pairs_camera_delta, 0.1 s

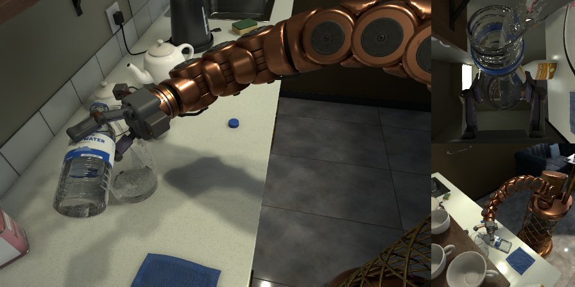R -199 9 457, -71 54 -45, 5 68 73, 59. Camera 584, -5 -70 -72

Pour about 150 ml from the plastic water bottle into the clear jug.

position x=+0 y=+0 z=+0 rotation rx=+0.0 ry=-0.1 rz=+0.1 grip=-3
